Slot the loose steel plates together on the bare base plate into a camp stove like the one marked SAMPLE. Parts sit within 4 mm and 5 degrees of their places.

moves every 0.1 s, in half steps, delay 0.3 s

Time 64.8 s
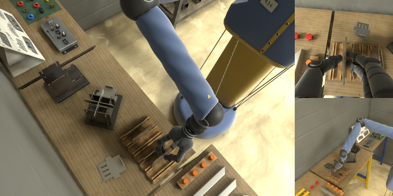C565 R538759299462587468436500577008t500485677i515516678m485515678e503627389

R505498498t500510495i500493496m500493496
R505494498t500518490i500486493m500487493
R505484498t500524487i500481491m500482491
R504470500e502480501
R504456500m500482492
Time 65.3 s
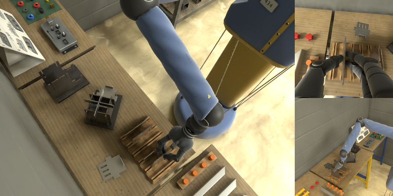C565 R538759299461587468436500577000t500489677i515512678m485511678e503627389

R504450502t500522488
R504454502
R504470500500502500500
R503486499
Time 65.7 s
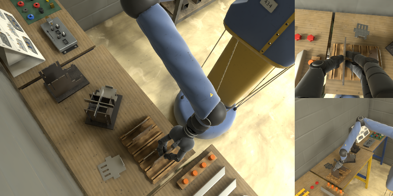C565 R538755299462587468436500577000t500490676i515511678m485511678e504624389

hold
hold
hold
R504478502
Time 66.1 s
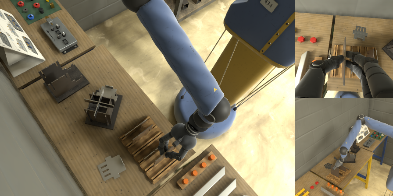C565 R538749299462587468437500578000t500490676i515511678m485511678e504620390

R504460502
R498438504
R494424508500502500500
R476410517498516495500
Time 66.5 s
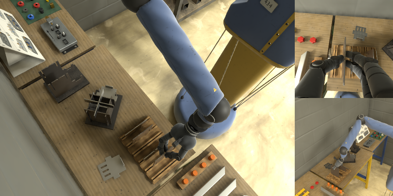C565 R538748299461587469437500578000t500490676i515511678m485511678e504619390

R460404527496530489500e481442549
R446412534494544486500e492414549
R440424538494554484500e509396542
R440438538493560481500e499428544
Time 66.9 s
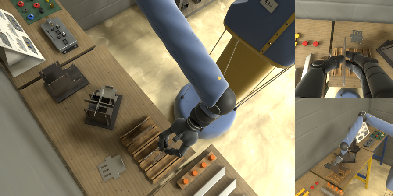C565 R535734301461587470440502580000t500490676i515511678m485511678e502610396

R442448537493560481500e482470547
R442460538493560483500e484474543
R441466536492558485500e493466539
R445468536494558486500e488480539
